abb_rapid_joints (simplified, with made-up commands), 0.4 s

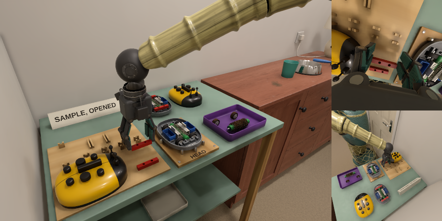R joints 136 22 38 98 -47 -61 57, 763 -114 859, 1 1 -100, -22 -98 -1, 67. Torso joints 411. Camera 336 172 1244, 63 -60 -49, -69 -72 -1
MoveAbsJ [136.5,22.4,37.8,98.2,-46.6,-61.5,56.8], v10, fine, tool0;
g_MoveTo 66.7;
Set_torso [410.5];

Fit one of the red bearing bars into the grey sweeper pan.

MoveAbsJ [138.4,27.8,36.0,95.5,-47.1,-66.2,50.4], v300, fine, tool0;
g_MoveTo 55.8;
